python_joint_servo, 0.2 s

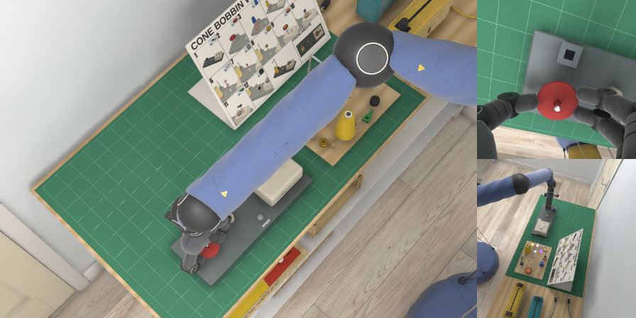R joints 104 -4 -128 66 -61 30 -94, 889 125 910, -4 -2 -100, -23 -97 3, 48, tips 0 -36 161, 15 35 163, -15 35 163. Torso joints 717. Base. Camera 603 506 2366, 18 -39 -90, -95 -30 -6
arm.servo_j([1.818, -0.078, -2.229, 1.146, -1.069, 0.519, -1.644])
arm.gripper.move(0.048)
arm.move_thumb(0.000, -0.036, 0.161)
arm.move_index(0.015, 0.035, 0.163)
arm.move_middle(-0.015, 0.035, 0.163)
torso.move(0.717)
base.move(0.000, 0.000, 0.000)

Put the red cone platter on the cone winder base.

arm.servo_j([1.812, -0.078, -2.230, 1.145, -1.066, 0.514, -1.643])
arm.gripper.move(0.033)
arm.move_thumb(0.000, -0.033, 0.160)
arm.move_index(0.015, 0.032, 0.162)
arm.move_middle(-0.015, 0.033, 0.163)
